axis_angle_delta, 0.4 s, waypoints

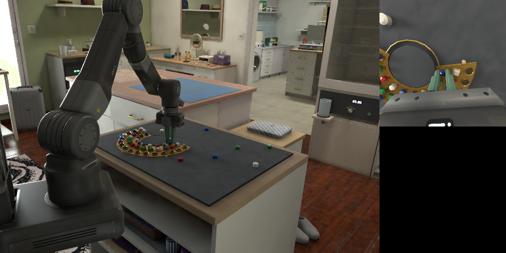R 462 325 33, 0 0 -100, 69 -72 0, 14. Base. Camera 40 -846 533, 38 86 -33, 92 -39 2

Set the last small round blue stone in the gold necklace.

position: -0.1 0.0 -1.0; gripper: 0.0
base: 0.0 0.0 0.0
